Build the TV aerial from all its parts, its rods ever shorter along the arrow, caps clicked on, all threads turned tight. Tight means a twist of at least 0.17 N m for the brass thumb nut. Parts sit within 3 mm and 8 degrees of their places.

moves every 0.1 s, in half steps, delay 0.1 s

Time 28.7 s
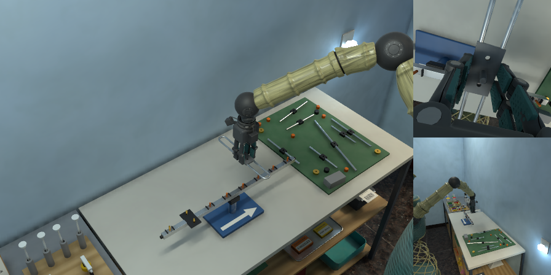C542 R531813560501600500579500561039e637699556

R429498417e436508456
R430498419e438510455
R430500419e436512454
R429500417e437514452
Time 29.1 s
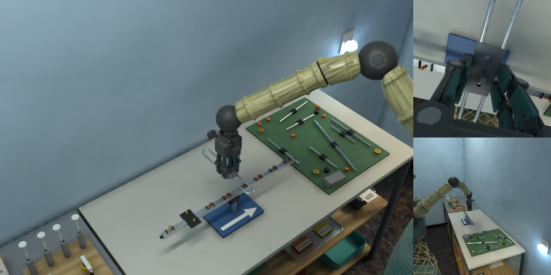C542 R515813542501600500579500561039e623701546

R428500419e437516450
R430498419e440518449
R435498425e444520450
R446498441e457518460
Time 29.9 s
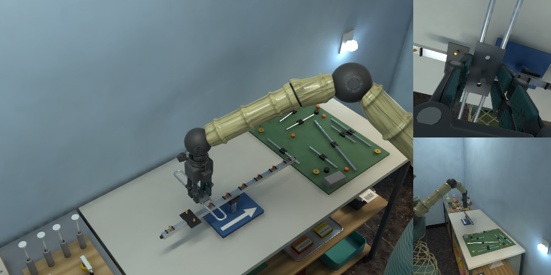C542 R495813519500600500579500561039e605707530

hold
hold
R501500498
hold
R502500501
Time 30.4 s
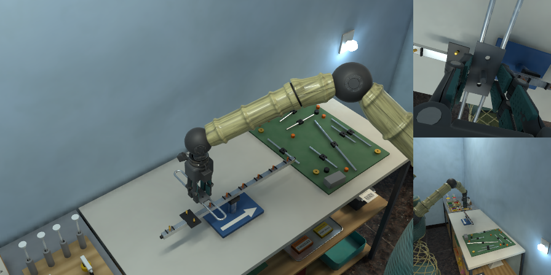C542 R495813519500600500579500561039e605707530

R502500501
hold
hold
R492508485
R482518468
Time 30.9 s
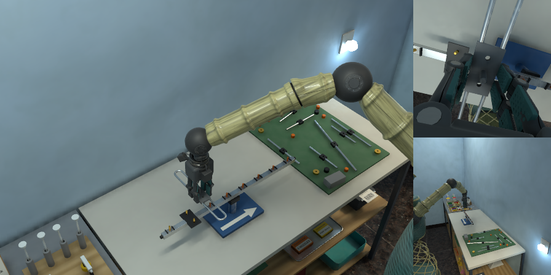C542 R495814518500600500579500561039e604707530

R474526455
R471528450
R476530460e473524480
R483530472
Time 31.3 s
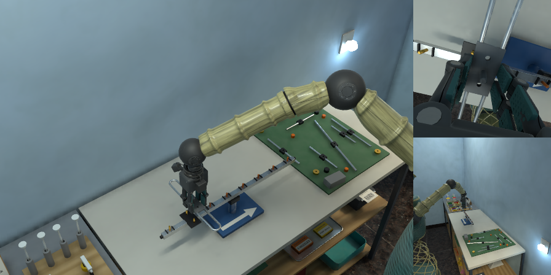C542 R489820509501600500579500561039e597712524

R492524485
R498518493
R501516498
R502520501
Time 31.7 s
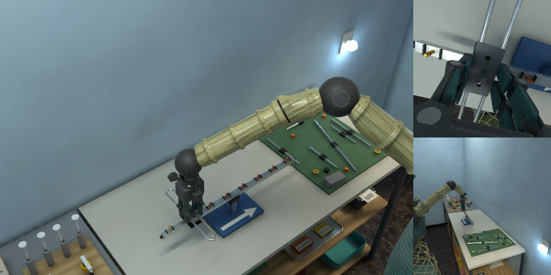C542 R488825506500600500579500561039e595715523

R502522501
R500522500
R500514500
hold
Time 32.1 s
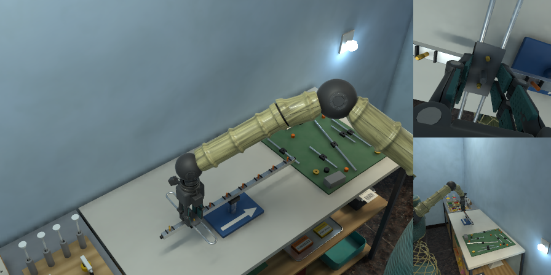C542 R488830506500600500579500561039e594717523

hold
R500502500500500500514
hold
hold
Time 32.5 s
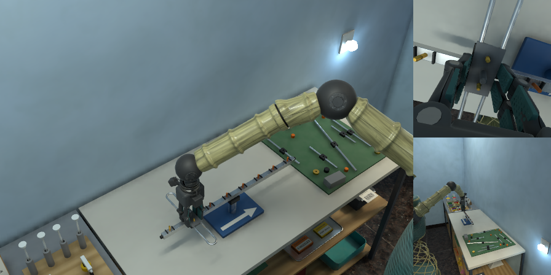C542 R488830506500600500579500561054e594717523

hold
R501494498
R501476498
R503456503e515480506
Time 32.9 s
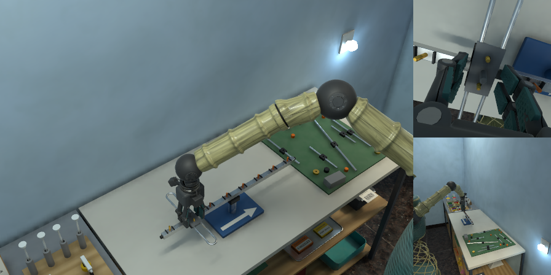C542 R488828506500600500579500561053e594716523

R518438516e531464515
R537434530500502500500e545452524
R557456546500504500500e556452535
R574484559500504500500e561458547
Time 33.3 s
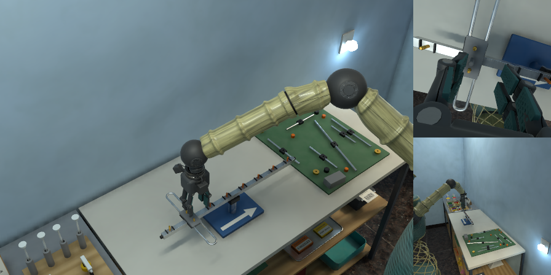C542 R495816512500600500580500560053e604706528

R580500567498504499500
R582500570498506499500
R582500568501506498500e564470546
R581498565501504498483e566474544
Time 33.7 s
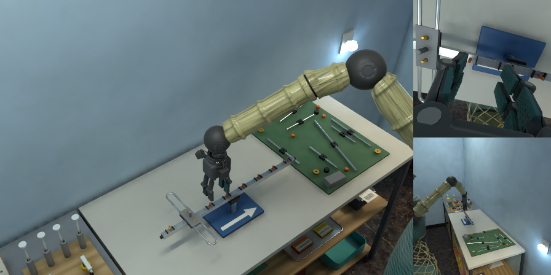C542 R513816527499600500582501557053e618698539

R581500565501504498500e567476542
R580500567501504498500e567478540
R581500565501504498500e568480539
R581500565500504500500e570482537
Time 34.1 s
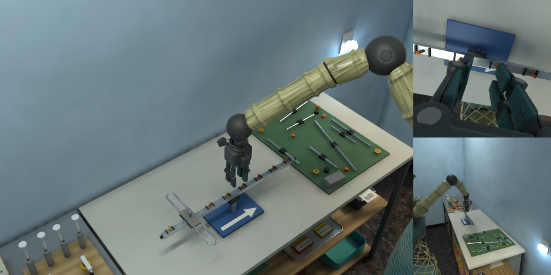C542 R532816542500600500584500554036e634693548

R581500565500504500500e571486535
R580500567501504498500e570488533
R580502567501506498500e570490533
R580504567e570492533
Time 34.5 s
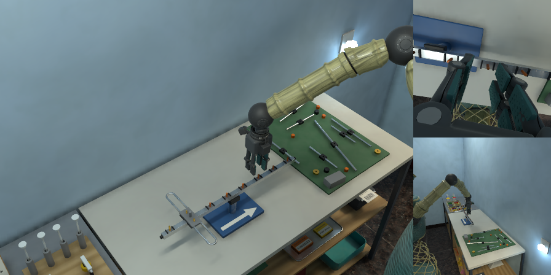C542 R549816557499600500586501551036e650691556

R581506565501504498500e570496531
R581508565501504498500e569500528
R581512565501504498500e569502526
R581516565501504498500e567506528
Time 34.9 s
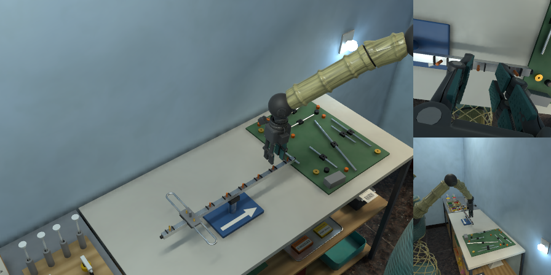C542 R568818572500600500587501548036e666691563

R579516565500506500500e566508525
R579520565e564510525
R579522565501504498500e562514524
R577524564502506499500e560516524
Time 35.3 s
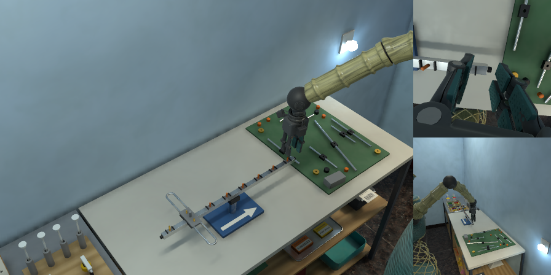C542 R585822587500600499589501545036e681693569

R578528562
R578530562501504498500
R578532562501506498500e555524520
R576534562e556528523
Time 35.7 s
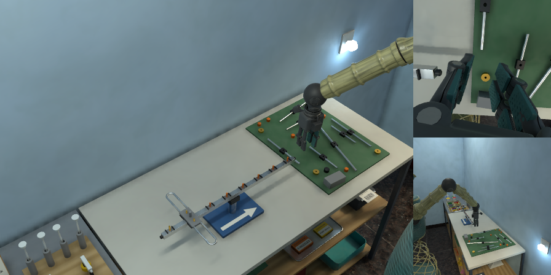C542 R603829601500600500591500542036e695698574

R576536562500504500500e555528520
R576536562500504500500e551528517
R576536562501504498500e549530516
R576534562502506499500e549530516
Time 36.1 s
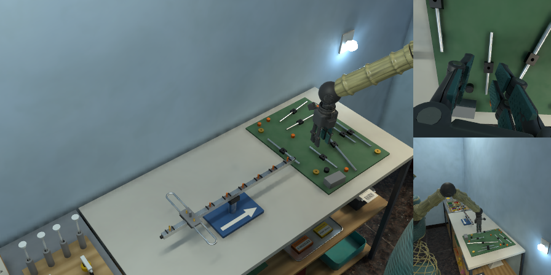C542 R620837615500600499592501539036e707705579

R574534559e548530514
R571532556501504498500e544530513
R556526545
R537518530500502500500
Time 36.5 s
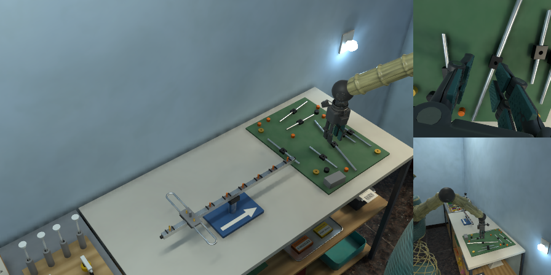C542 R635844628500600499593500536036e717712582

R517506513502502501500
hold
R499498498
hold
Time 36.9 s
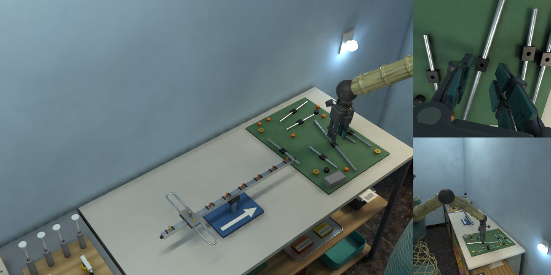C542 R637845630500600500593500536036e719712582

hold
hold
R498498499
R498496499
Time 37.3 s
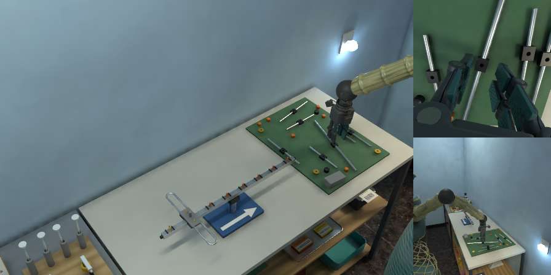C542 R637845630500600500593500536036e718712582

hold
hold
hold
R498514499
R498528499
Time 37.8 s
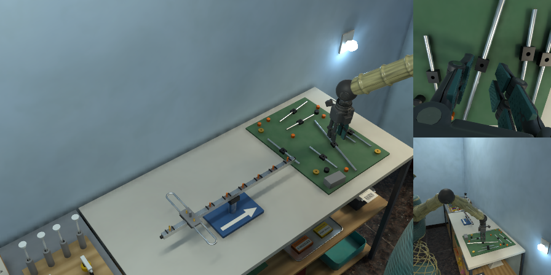C542 R637845630500600500593500536036e718713582

R498534499
R500530500e491516510
R500528500e493518510
R500522500e493514508
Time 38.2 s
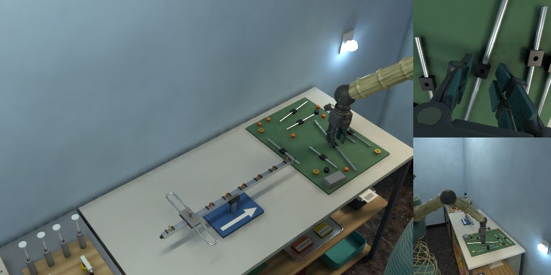C542 R637853630500600500593500536036e715716584

R500512500e496508505
R501504498
hold
R499498498500500500464
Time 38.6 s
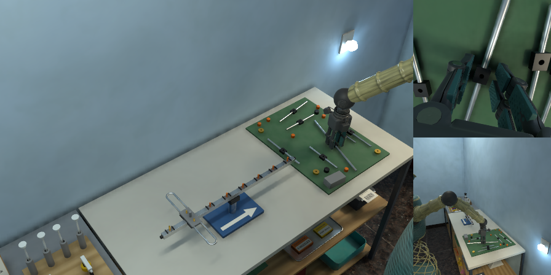C542 R637855630500600500593500536036e715717585

R498498499
hold
hold
hold
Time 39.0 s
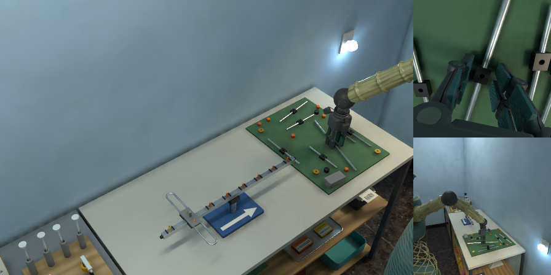C542 R637855630500600500593500536036e715717585

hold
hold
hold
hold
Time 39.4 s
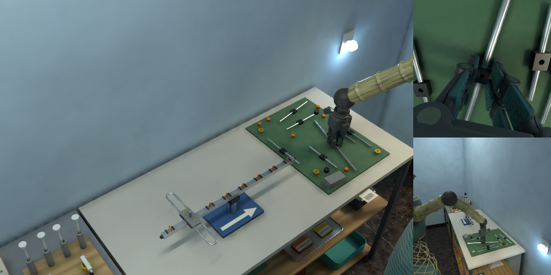C542 R637855630500600500593500536021e715717585

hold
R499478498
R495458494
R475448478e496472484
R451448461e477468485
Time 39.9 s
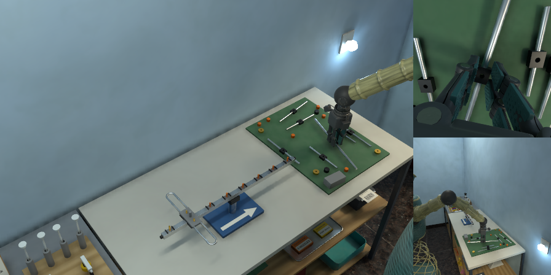C542 R636850629499600500593500535022e715713583

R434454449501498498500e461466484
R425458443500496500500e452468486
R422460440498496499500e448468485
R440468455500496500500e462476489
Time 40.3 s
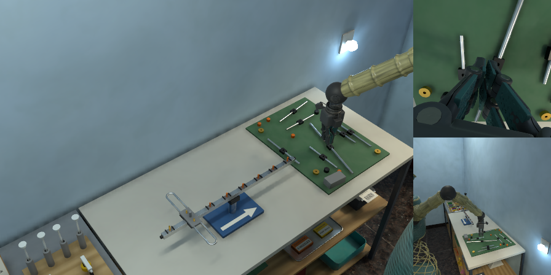C542 R621840618500600500593500537000e705705579

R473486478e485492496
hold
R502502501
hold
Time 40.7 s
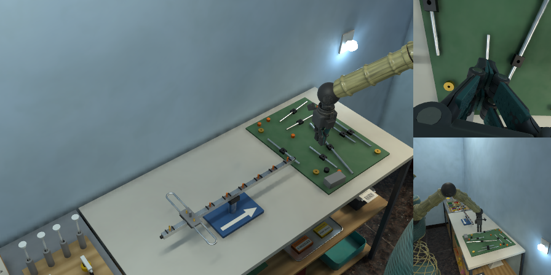C542 R616837613500600500592499539000e703704578

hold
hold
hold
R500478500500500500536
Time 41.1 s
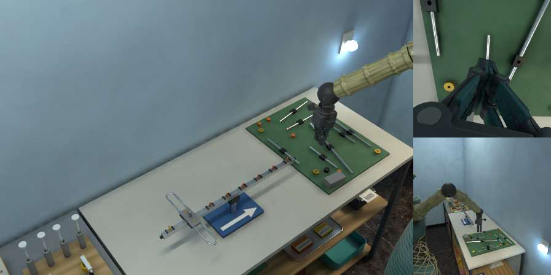C542 R616837613500600500592500539000e703704578

R504462501
R525478516
R549514533500502500500e539520509
R559544546e542536519
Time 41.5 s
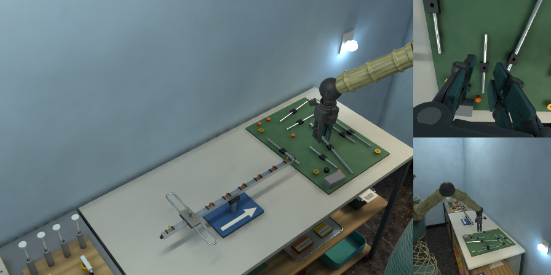C542 R619833616500600501592500538036e709704578

R559558546e533540522
R546548534500502500500
R532532520
R515514506
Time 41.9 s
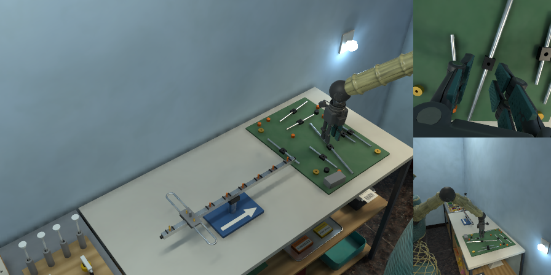C542 R631844625500600500593501537036e715711582

R504502501
hold
hold
R498514499
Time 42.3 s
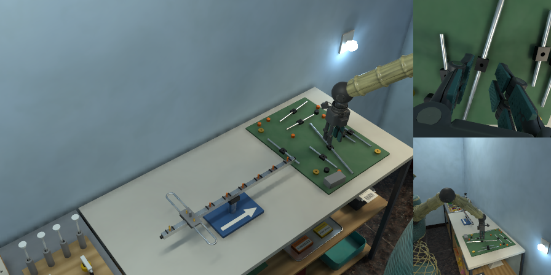C542 R632845626500600500593500537036e715711582

R498530499
R498534499
R500532500e490518512
R500528500e493518510
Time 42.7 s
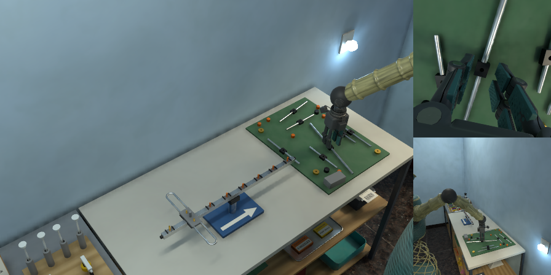C542 R632852626500600500593500537036e712714584

R501524498e491514508
R499512498
R498502499
hold
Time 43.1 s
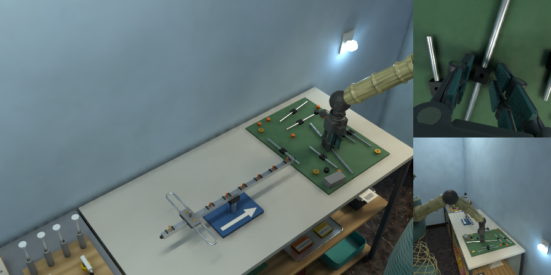C542 R632855626500600500593500537036e711716585

R501500498500500500464
R501500498
hold
hold
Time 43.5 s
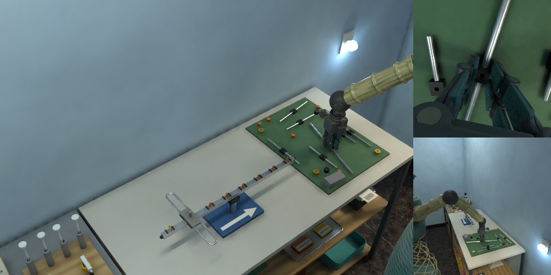C542 R632855626500600500593500537021e711716585

hold
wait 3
R499476498
R493454494
R475442480e499470483
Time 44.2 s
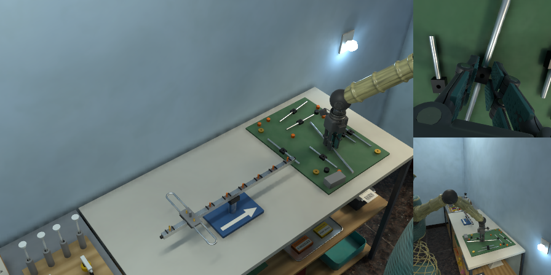C542 R631851625500600500593500537021e712713583

R452442463501498498500e482466482
R435442452501496498500e468462482
R427444443500496500500e460462480
R426444441499496502500e456464479
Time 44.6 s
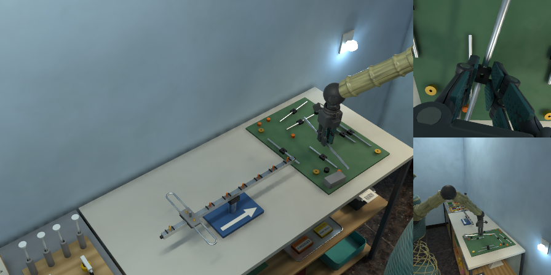C542 R618838616500600501592499539021e705705579

R424444440498496501500e456468479
R424446440498496499500e454470480
R424452440500496500500e452472480
R420456439500496500500e448474479
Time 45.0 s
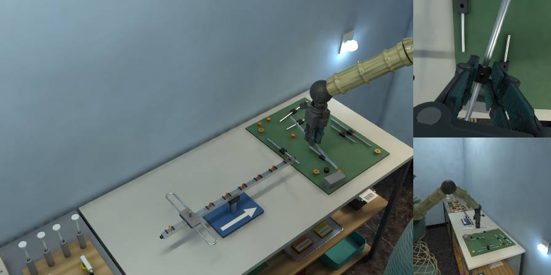C542 R602827602500600500591500542021e695697574

R420458439500496500500
R418462439499496502500
R418466437499494502500e442484479
R417470434e439488480
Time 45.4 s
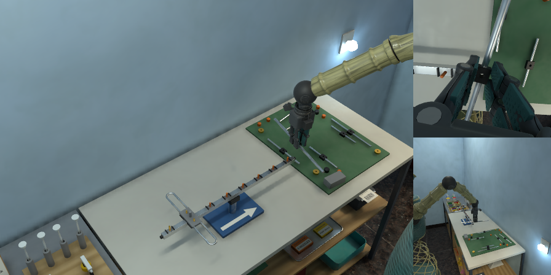C542 R584818588500600501589499545021e681692568

R417476434498496501500e434490477
R415482435499494502500e430492475
R413484435500496500500e428496475
R415488434500496500500e426500474
